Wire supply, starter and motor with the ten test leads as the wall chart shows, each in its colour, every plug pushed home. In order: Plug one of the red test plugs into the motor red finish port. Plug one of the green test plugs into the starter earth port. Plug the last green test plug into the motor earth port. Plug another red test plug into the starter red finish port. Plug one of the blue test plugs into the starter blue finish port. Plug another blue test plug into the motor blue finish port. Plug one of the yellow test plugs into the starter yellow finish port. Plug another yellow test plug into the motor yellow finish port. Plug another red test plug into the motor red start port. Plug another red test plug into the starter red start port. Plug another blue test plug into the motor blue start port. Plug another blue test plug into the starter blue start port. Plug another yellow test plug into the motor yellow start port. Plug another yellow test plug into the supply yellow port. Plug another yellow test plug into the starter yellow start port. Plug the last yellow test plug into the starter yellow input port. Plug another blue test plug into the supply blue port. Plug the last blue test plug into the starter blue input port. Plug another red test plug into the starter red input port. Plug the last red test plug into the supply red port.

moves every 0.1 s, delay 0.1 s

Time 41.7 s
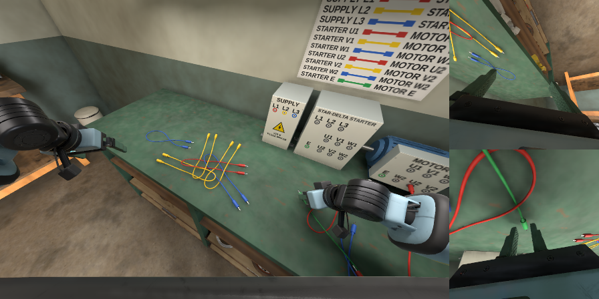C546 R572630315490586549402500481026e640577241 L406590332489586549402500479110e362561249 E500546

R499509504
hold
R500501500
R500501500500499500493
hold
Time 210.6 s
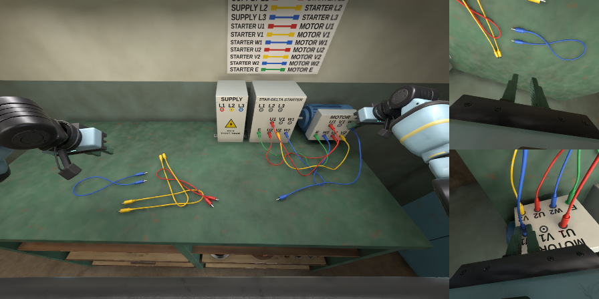C546 R637603382500586550400500500011e618567279 L406590332490587549402500479025e360553248 E500546

R500499499500500500514
R500498499500500500515
R500493495
R499488490500499500500
R493483480500495500500
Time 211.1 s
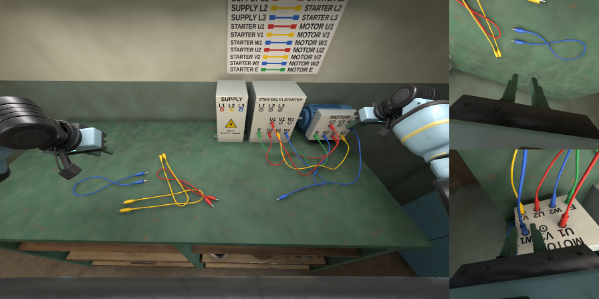C546 R637601381500586550400500500026e621568277 L406590332490587549402500479025e361553248 E500546

R485481472499489500500
R475489470499482500500
R467501472500477500500
R463509474500474501500
R462511475500473501500e510507482
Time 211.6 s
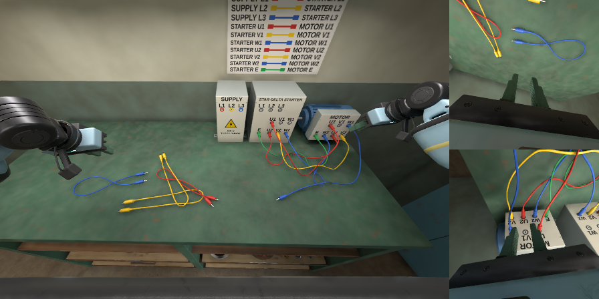C546 R625597366486586548404501471026e630573265 L406590332490587549402500479025e361553248 E500546

R461511474500473500500
R461512473499473500500
R461512474499472501500
R462512474500472501500
R461512473500472501500
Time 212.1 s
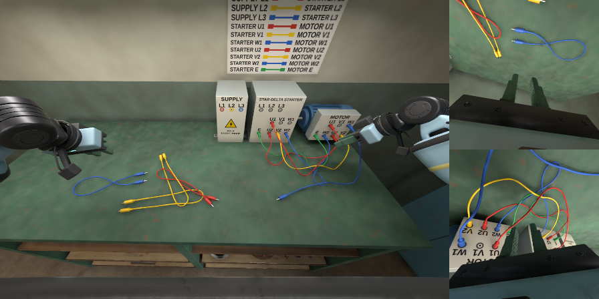C546 R607602354467587537426500432026e632576259 L406590332490587549402500479025e361553248 E500546

R462512473499472500500
R461512473499472500500
R462512474500473501500
R463511474500473501500
R463512473499473500500
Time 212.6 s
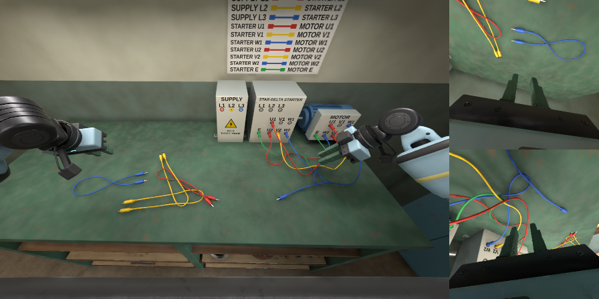C546 R584609337452587513475500403026e630581258 L406590332490587549402500479025e361553248 E500546

R464512474499474500500
R464511474500474500500
R466511475500474500500
R466513476500475501500
R471517479499479501500
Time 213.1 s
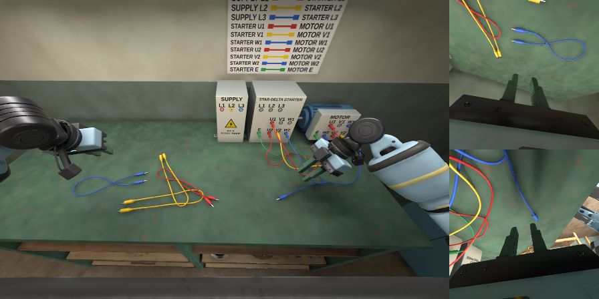C546 R564615323452587488524500403026e624587262 L406590332490587549402500479025e361553248 E500546

R478520483499484500500
R488518491500491500500
R495513497500496500500
R500507500
R500502500
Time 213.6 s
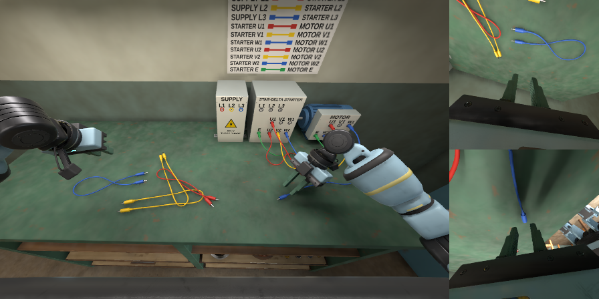C546 R556624317455587478543500410026e621590263 L406590332490587549402500479025e361553248 E500546

hold
hold
hold
R499506499500501500500
R496513498500502500500
R495517497500503500500
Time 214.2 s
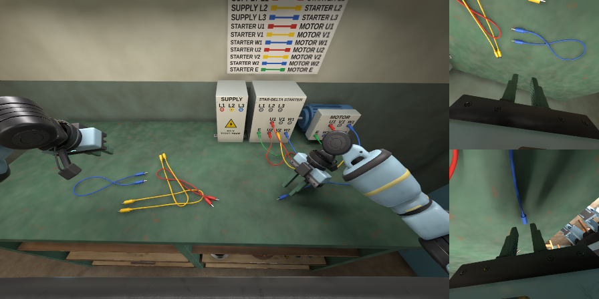C546 R556626317455587479542500409026e620591262 L406590332490587549402500479025e361553248 E500546

R494518497500503500500
R495515497500502500500e501503496
R497510498500501500493
hold
hold
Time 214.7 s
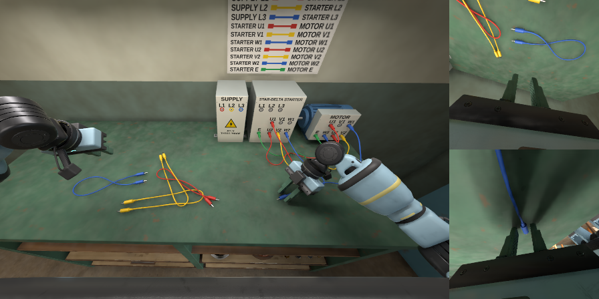C546 R553633315454587480539500408018e620593261 L406590332490587549402500479025e361553248 E500546

R500501500
R500501500500501500481
hold
R500501499500500500500
hold
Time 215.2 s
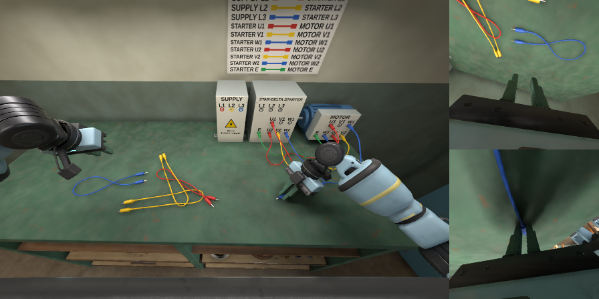C546 R553633315454586481538500408010e620593260 L406590332490587549402500479025e361553248 E500546

R500499499
R500493500
R501484502500502500500
R503473509500509500500
R505466517500517500500
R507470524500525500500
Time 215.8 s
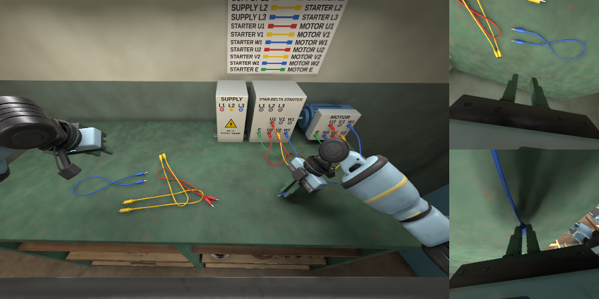C546 R554627317453587483533500406010e622591261 L406590332490587549402500479025e361553248 E500546

R509479529500530500500
R511484531500532500500
R511485531500533500500
R510486531501533500500
R511486531501534499500
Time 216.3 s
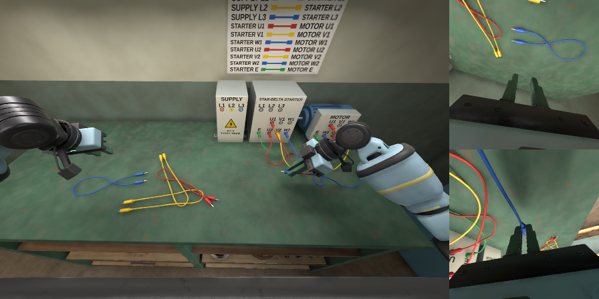C546 R559614332451586510479499402010e624588262 L406590332490587549402500479025e361553248 E500546

R512486531500534499500
R512486531500533500500
R512487531500533500500
R512486531500533500500
R512486530500533499500
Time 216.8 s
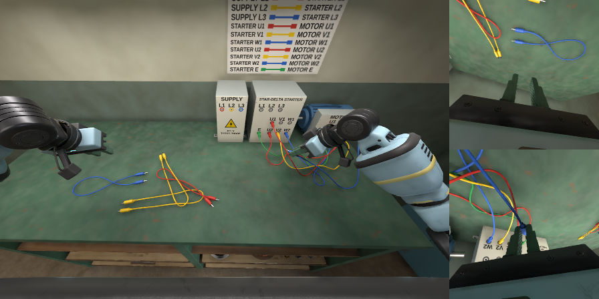C546 R565607349466587537425500433010e621586266 L406590332490587549402500479025e361553248 E500546

R512487530500533499500
R512489533500531500500
R511493536500529500500
R508499536500522500500
R505505533500515499500
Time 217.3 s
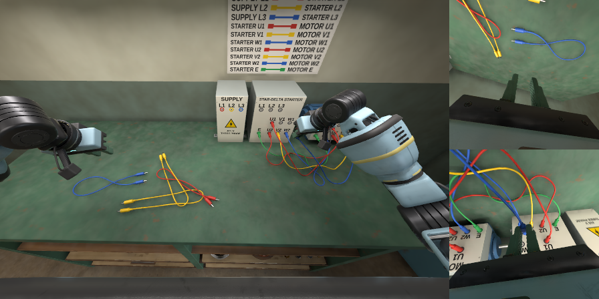C546 R572600369495587549400499490010e609583280 L406590332490587549402500479025e361553248 E500546

R503507524501507499500
R501506514501502500500
R500504506
R500501502
hold
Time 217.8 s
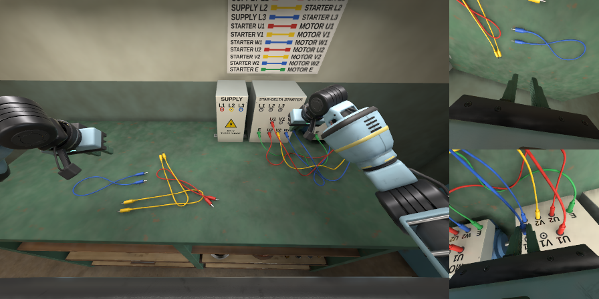C546 R573603378500587550400500500010e604582284 L406590332490587549402500479025e361553248 E500546

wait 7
R500500501
hold
hold
hold
R500500504
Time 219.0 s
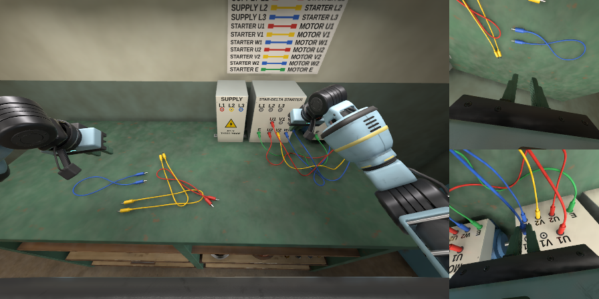C546 R573603378500587550400500500010e604582284 L406590332490587549402500479025e361553248 E500546

R500499508
R500499509
R500500508
R500500507
R500500507
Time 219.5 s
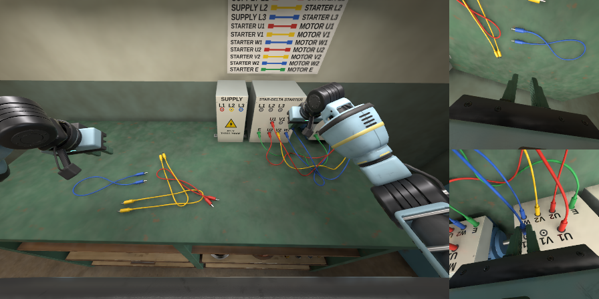C546 R573603382500587550400500500010e601580286 L406590332490587549402500479025e361553248 E500546

R500500509
R500500511
R500500512
R500500512
R500500511
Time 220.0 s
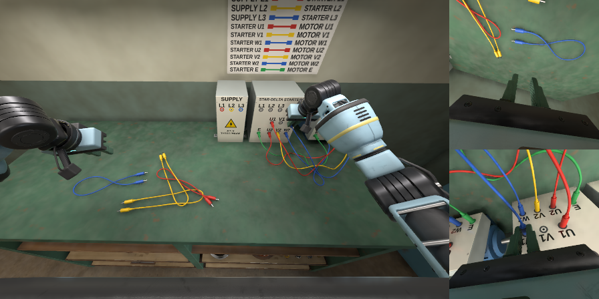C546 R573602387500587549400500500010e598578290 L406590332490587549402500479025e361553249 E500546

R500500507
R500500503
R500500500
R500500499
hold
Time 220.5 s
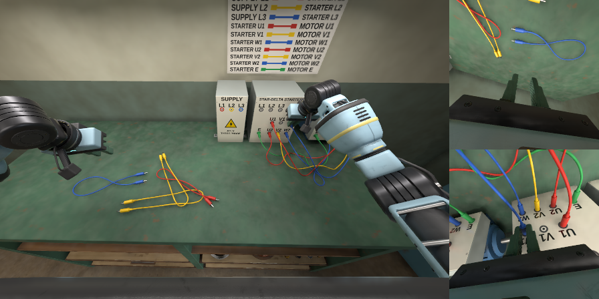C546 R573603386500587550400500500010e598578289 L406590331490587549402500479025e360553248 E500546

hold
R500500500500500500514
R500499500500500500516
R500494496
R498488490
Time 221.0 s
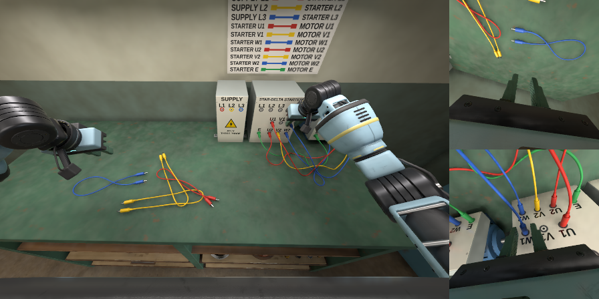C546 R573602386500587550400500500026e598578289 L406590332490587549402500479025e361553248 E500546

R491482481500497500500
R481480474500492500500
R468489474500488500500
R458502477499484500500
R452510479499482500500
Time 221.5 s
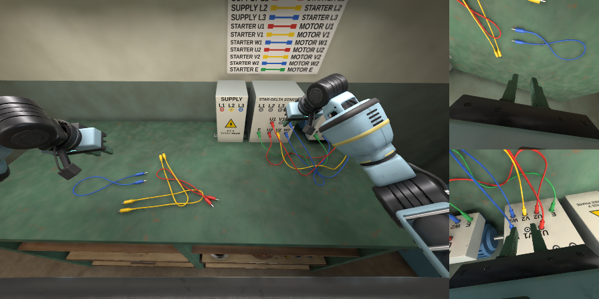C546 R560596374492587549401500483026e601581286 L406590332490587549402500479025e360553248 E500546

R451510480500481500500e493508499
R450511480500481500500
R450511480500481500500
R449512479499481501500
R448512479499480501500
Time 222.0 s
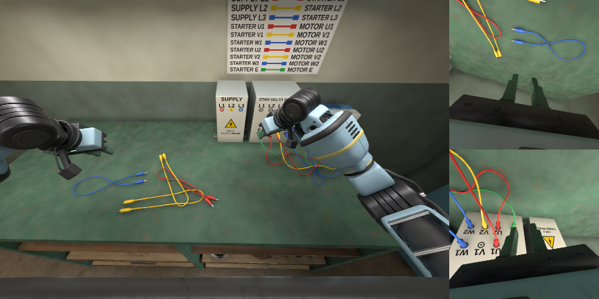C546 R535601364477587544412500453026e597585286 L406590332490587549402500479025e361553248 E500546

R448512478500480500500
R448512478500480500500
R448511478500480501500
R448511479500480501500
R448512478500480500500
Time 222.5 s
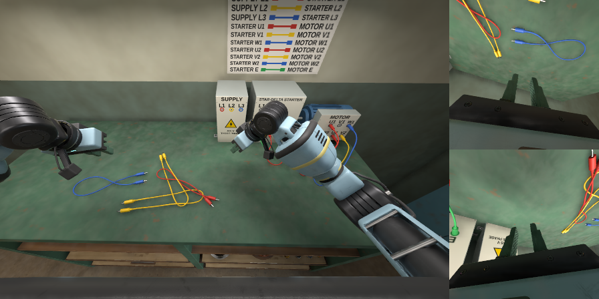C546 R507607351462587532435500424026e585590288 L406590332490587549402500479025e361553248 E500546

R449512478500481500500
R452511479500482500500
R457509482500483501500
R468506487500487501500
R481504492500493500500
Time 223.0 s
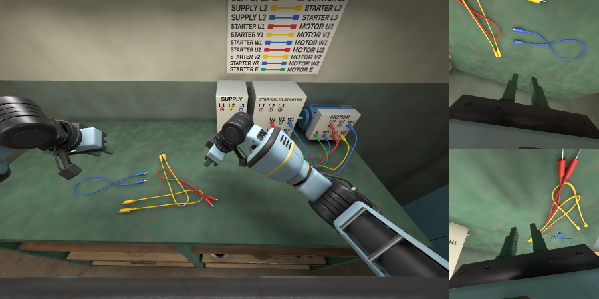C546 R482613340453586518465500406026e570591290 L406590332490587549402500479025e361553248 E500546

R492502496500497500500
hold
hold
B500500501
B500500508
B500499520
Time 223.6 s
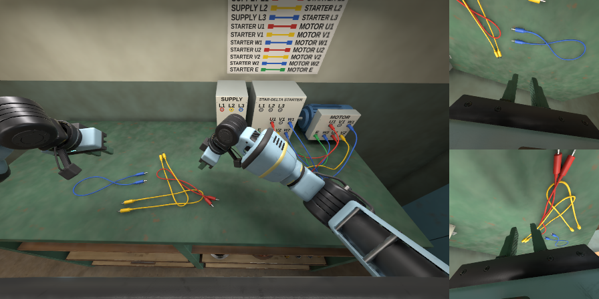C546 R478614339452587516469500405026e567591290 L406590332490587549402500479025e361553248 E500546

B500499535
B500499549
R499500500 B500499559
B500499566
B500499572
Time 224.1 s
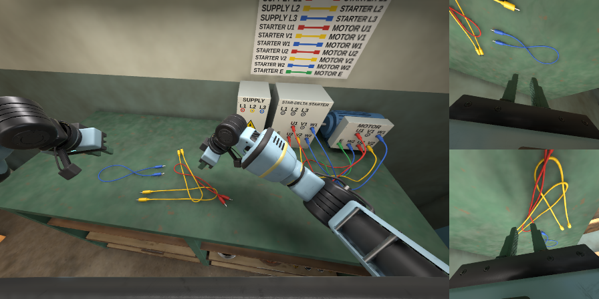C546 R478614339452587516469500405026e564591292 L406590332490587549402500479025e360553244 E500546

B500499573
B500499570
B500499566
B500499558
B500499547
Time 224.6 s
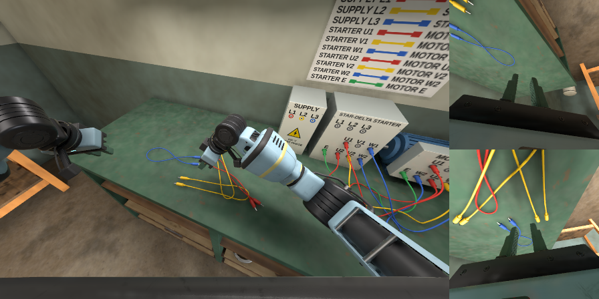C546 R478614339453587516469500405026e567591290 L406590332490587549402500479025e361553248 E500546

B500500534
B500500520
hold
hold
hold
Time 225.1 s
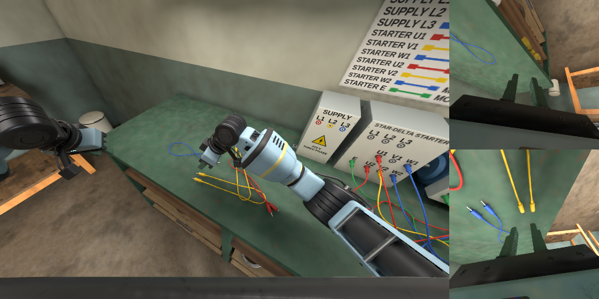C546 R478614339453587516469500405026e567591290 L406590332490587549402501480025e361553248 E500546

hold
hold
R499507500
R499515500
R499521499
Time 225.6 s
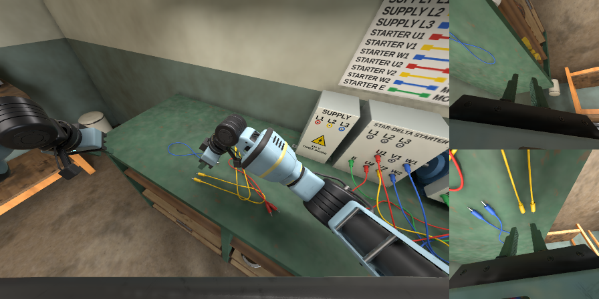C546 R478615339452587516469500405026e567591290 L406590332490587549402500479025e361553248 E500546

R500522499
R500517500
R500510500
R500505500
hold
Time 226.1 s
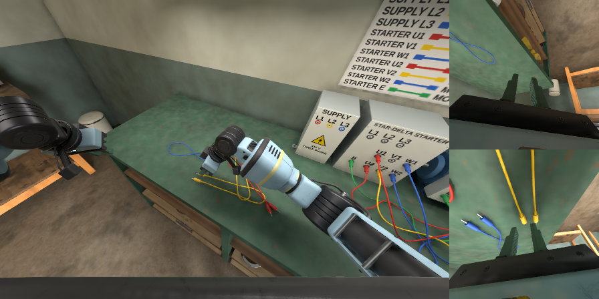C546 R478624339452587516469500405026e567595287 L406590332490587549402500479025e361553248 E500546

hold
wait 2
R499505501500499500500
R497510501500498500500
R496515502500498500500
R495515502500498500500
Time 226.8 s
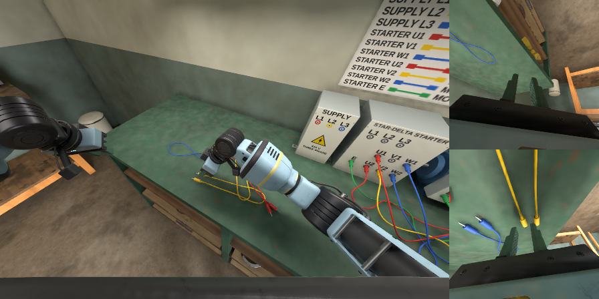C546 R477627339452587515471500404026e566596287 L406590332490587549402500479025e361553248 E500546

R497513502500498500500
R498508501500498500493
R499504500
hold
hold
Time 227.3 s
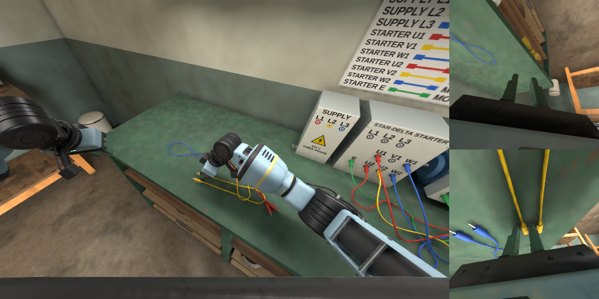C546 R476632340452587513474500404019e564597286 L406590332490587549402500479025e361553248 E500546

R500500500500500500481
hold
hold
hold
R500499500
R500493500
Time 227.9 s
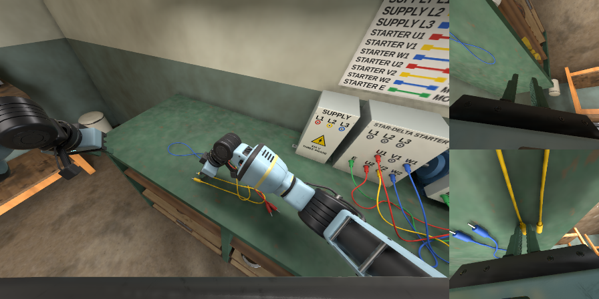C546 R476632340452587513474500404010e564597286 L406590332490587549402500479025e361553248 E500546

R501483500
R502470500500501501500
R503458500500502502500
R506451499501503502500
R509448499501504503500
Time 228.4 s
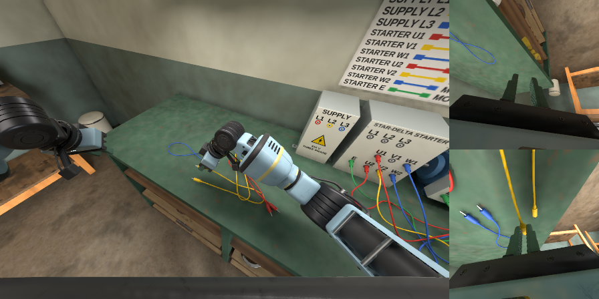C546 R477617340451586515471500404010e565593288 L406590332490587549402500479025e361553248 E500546

R513445498502505505500
R517442497502506507500
R520441496503508508500
R522439496504509508500
R523439495504509508500
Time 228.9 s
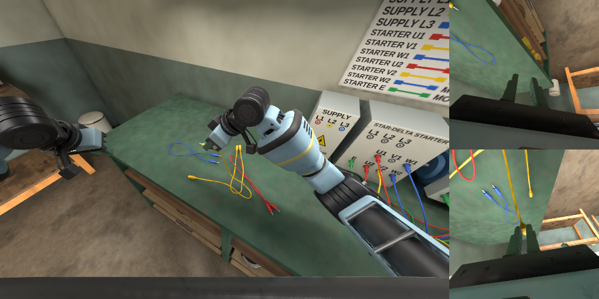C546 R486586338443578525460500409010e573587292 L406590332490587549402500479025e361553248 E500546

R523439496504510509500
R522438496505509509500
R519439496506508509500
R517440497506507509500
R515440498506506509500
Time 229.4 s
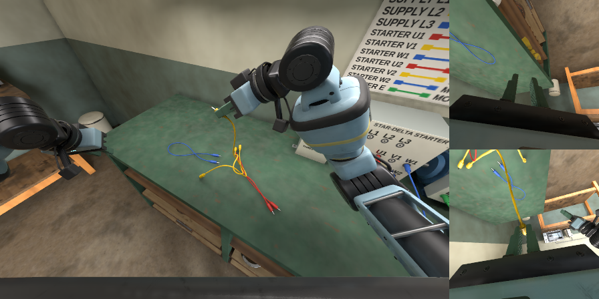C546 R498553336437565542445500417010e580578295 L406590332490587549402500479025e360553248 E500546

R512441498506505509500
R509441498507503509500
R507442498507502509500
R507442499507502509500
R507443499507503509500
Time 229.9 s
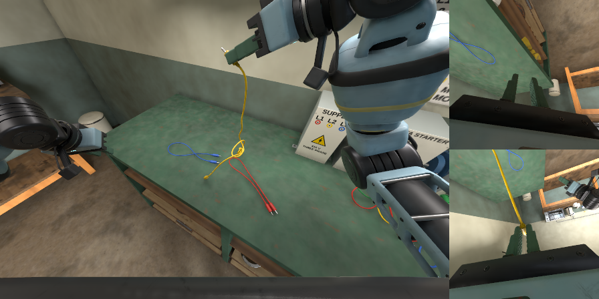C546 R503521335430548553439500421010e580563299 L406590332490587549402500479025e361553248 E500546

R507444499507503509500
R506444499508502509500
R506445498508502509500
R507445498507502509500
R507446499507502508500
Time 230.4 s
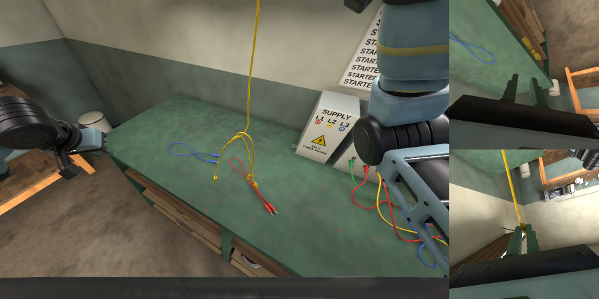C546 R507487334426527562436500423010e578544301 L406590332490587549402500479025e361553248 E500546

R507449499507502508500
R506453499506502507500
R505461499505502506500
R503470499505501505500
R502481499504501504500
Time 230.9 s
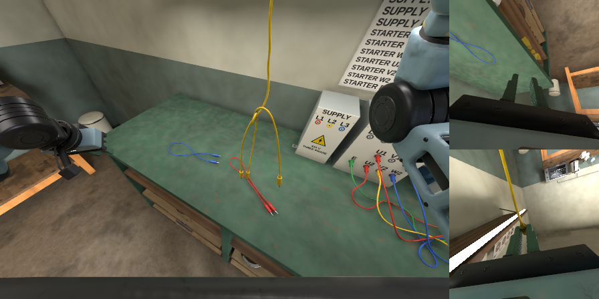C546 R510466333426513566433500425010e577533301 L406590332490587549402500479025e361553248 E500546

R502488500
hold
R500498500
R500500500
hold
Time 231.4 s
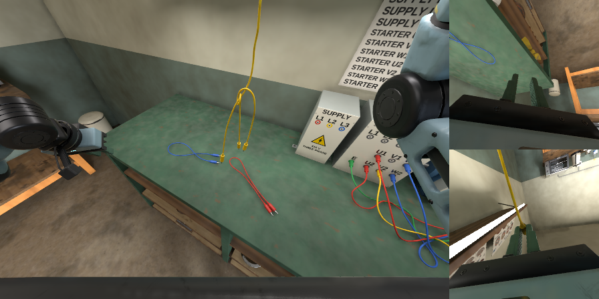C546 R511461333426509567433500426010e576530300 L406590332490587549402500479025e361553248 E500546

hold
hold
hold
hold
hold
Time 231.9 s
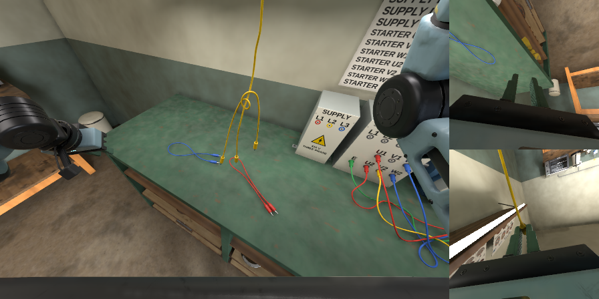C546 R511461333426509567433500426010e576530300 L406590332490587549402500479025e361553248 E500546

hold
hold
hold
hold
hold
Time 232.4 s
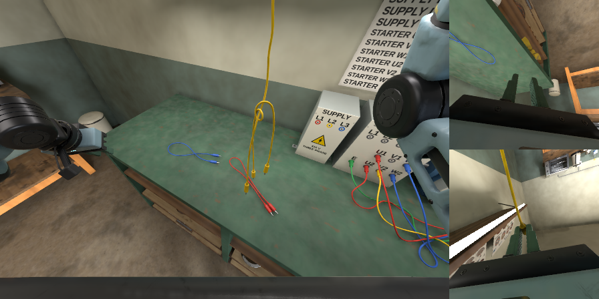C546 R511461333426509567433500426010e576530300 L406590332490587549402500479025e361553248 E500546

hold
hold
hold
hold
hold
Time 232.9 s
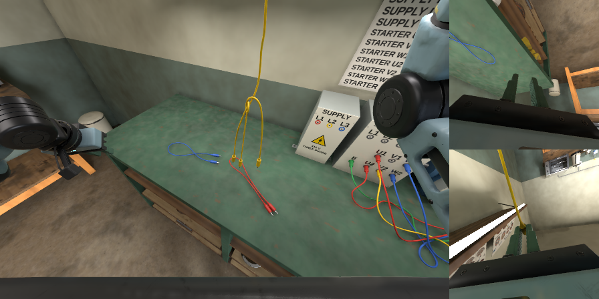C546 R511461333426509567433500426010e576530300 L406590332490587549402500479025e361553248 E500546

hold
hold
hold
hold
hold
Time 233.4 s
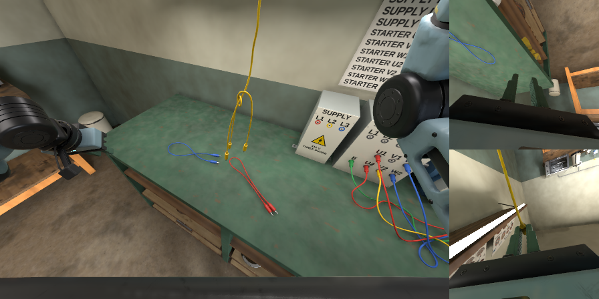C546 R511461333426509567433500426010e576530300 L406590332490587549402500479025e361553248 E500546

hold
hold
hold
hold
hold
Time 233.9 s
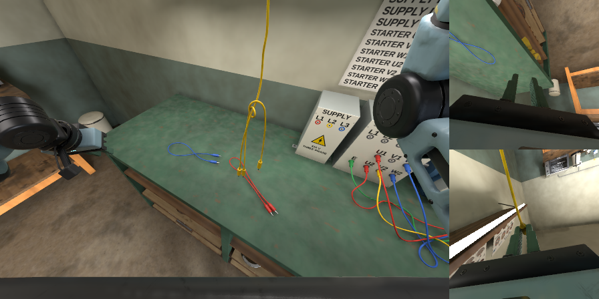C546 R511461333426509567433500426010e576530300 L406590332490587549402500479025e361553248 E500546

hold
hold
hold
hold
hold
